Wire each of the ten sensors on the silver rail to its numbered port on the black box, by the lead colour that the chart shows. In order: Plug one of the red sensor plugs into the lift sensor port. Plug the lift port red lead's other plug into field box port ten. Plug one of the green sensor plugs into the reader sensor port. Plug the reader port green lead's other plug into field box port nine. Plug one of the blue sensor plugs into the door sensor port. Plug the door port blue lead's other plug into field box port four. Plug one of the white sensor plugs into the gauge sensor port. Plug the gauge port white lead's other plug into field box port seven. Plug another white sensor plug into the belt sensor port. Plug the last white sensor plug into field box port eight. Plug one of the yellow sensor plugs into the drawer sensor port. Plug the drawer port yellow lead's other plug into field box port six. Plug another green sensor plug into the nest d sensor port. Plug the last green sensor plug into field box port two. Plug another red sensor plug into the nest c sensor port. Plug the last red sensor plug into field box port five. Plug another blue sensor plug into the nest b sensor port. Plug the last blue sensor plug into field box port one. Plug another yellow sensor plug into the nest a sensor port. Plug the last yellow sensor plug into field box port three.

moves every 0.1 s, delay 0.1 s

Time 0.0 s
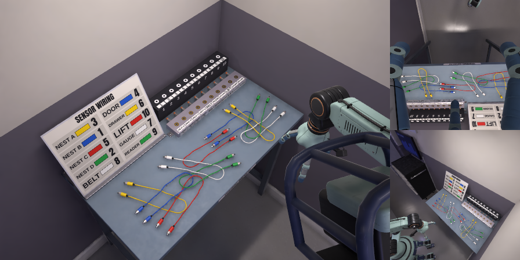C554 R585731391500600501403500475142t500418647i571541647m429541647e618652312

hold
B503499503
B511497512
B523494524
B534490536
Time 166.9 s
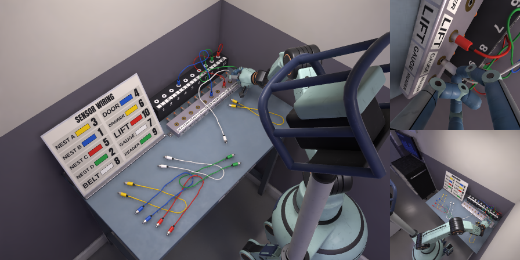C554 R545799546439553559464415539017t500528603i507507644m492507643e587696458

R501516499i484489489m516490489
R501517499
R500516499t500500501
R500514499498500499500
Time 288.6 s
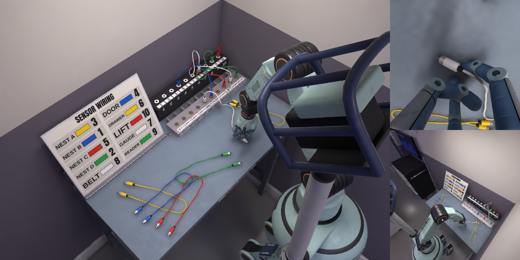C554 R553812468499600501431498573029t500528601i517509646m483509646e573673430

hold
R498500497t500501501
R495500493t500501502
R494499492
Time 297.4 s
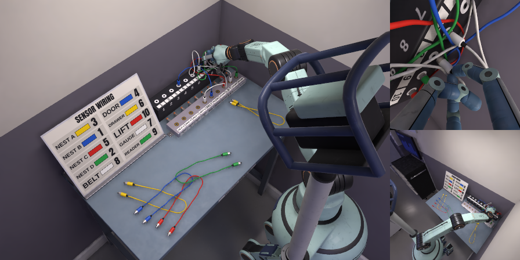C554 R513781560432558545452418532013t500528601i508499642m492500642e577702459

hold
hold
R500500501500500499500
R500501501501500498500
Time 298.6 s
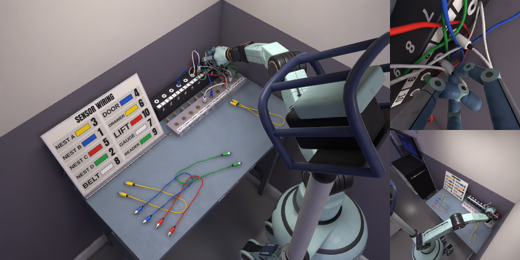C554 R513784560433558546451419531013t500528601i508502642m492502642e576703459

R500510500
R500511500
R500512500499500499500
R500513499
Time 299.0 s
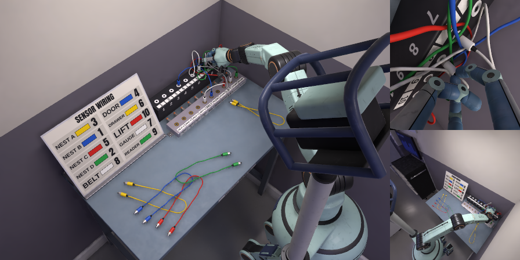C554 R514785560433558546451418531016t500528601i507506643m491505643e576704460

R500514499t500501502
R500512500
R500514500
R500515500t500500498
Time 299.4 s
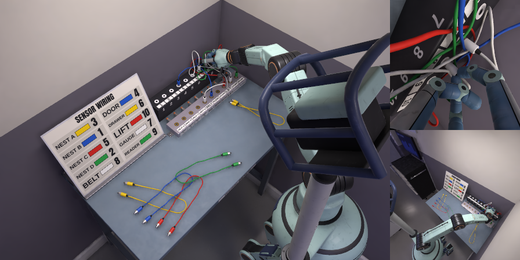C554 R514787560433558546451418531018t500528602i508508643m492507643e576705460

R499515500
hold
hold
hold
hold
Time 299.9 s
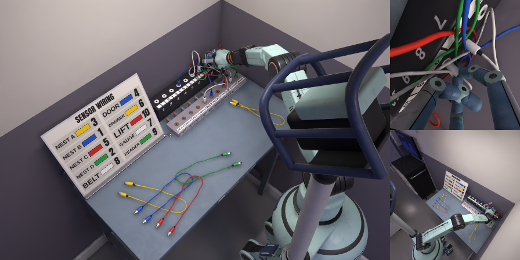C554 R515787560433557546451418531020t500528600i508511643m492510643e577705460

hold
R498510501
R497505501
R497499502
R497494502
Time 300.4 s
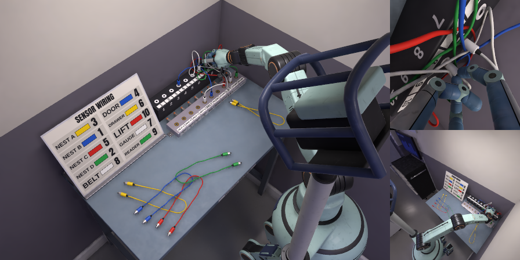C554 R514787560433558546451419531017t500528601i508508643m492507643e577705460

R497493501
R498494501
Ri482498490m518499490
Ri482500490
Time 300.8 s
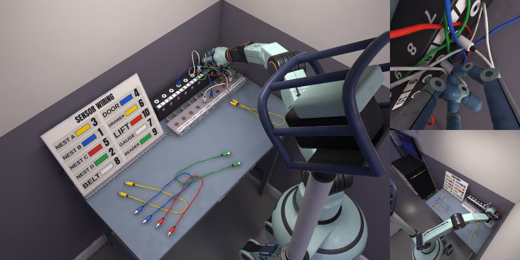C554 R513785560433559546450419532013t500528600i508500642m492500641e576704460

Rt500500501m517501491
Rt500500502
Ri503503501m497503501
Ri509505500m491505500
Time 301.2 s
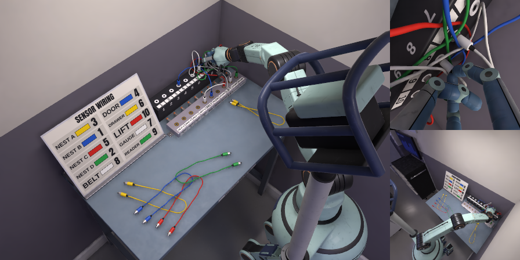C554 R513785560433559546450419532013t500528602i507500641m492499641e576704460

Ri508505499m492505499
Rt500500498i509506500m491506500
Ri505505504m495505504
Ri500503504m500503504
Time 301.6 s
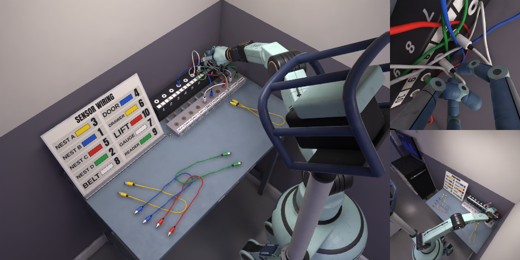C554 R513784560433559546451419532026t500528601i516506641m484505641e576704459

Ri497501503m503502503
Ri498501502m502501502
Rt500500501m501501502
Rt500500502
Ri499500501
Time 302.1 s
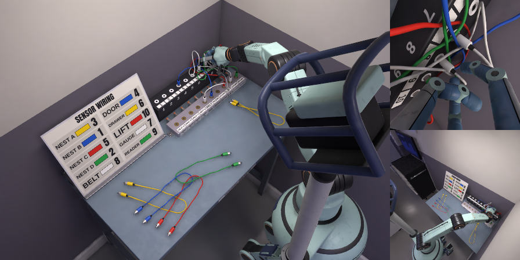C554 R513784560433559546451419532027t500528602i516509646m485508646e576704460

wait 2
R510495493
R520489485499501501500
R526487481494507504500
R526489480488513507500
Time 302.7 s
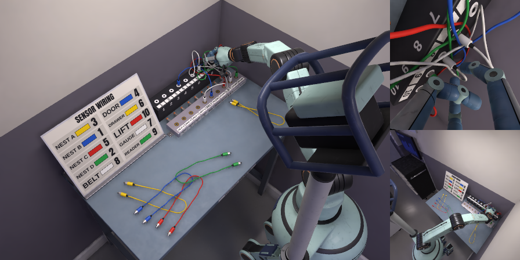C554 R518782557433559546451419533026t500528602i515509647m485508646e578699457

R523492480484517510500
R521496480483519511500
R520499480482519511500
R519500480482518511500
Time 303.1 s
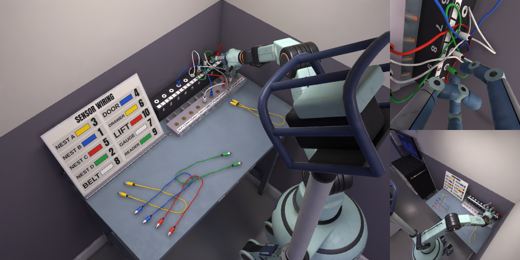C554 R528778549436560549474423559026t500528602i515509647m485508646e582687451

R518501481482519511500
R517501481482519511500
R517502480482519510500
R517503481482519510500
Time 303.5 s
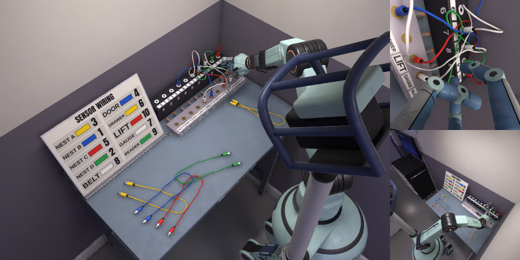C554 R537779540440562550506441580026t500528602i515509647m485508646e585681446

R516504481482519511500
R515505481483519511500
R515505482483519511500
R514505482482519511500
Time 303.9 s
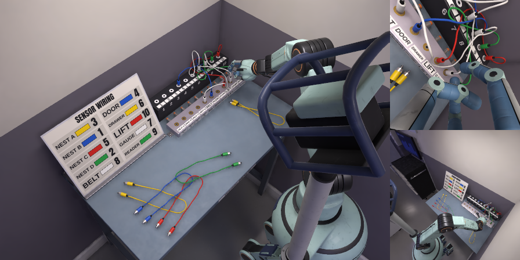C554 R544780532444566550539468586026t500528602i515509647m485508646e587676441

R514506482482519511500
R513506483482519511500
R513507484482519511500
R512508484482519510500
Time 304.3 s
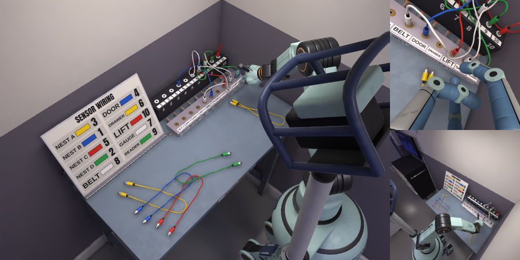C554 R550783524447570547566499575026t500528602i515509647m485508646e589673438

R511508484483519511500
R511508485483519511500
R510509485482519511500
R509510486482519511500
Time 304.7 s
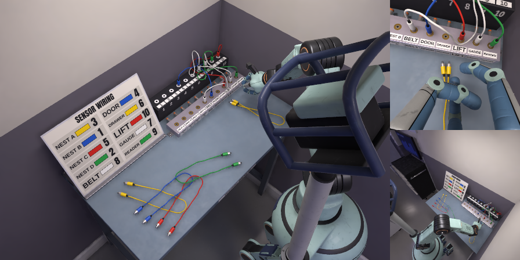C554 R556786517448574543582529549026t500528602i515509647m485508646e591672437

R508511487482519511500
R507512489482519511500
R505513490483519511500
R503514491483519511500
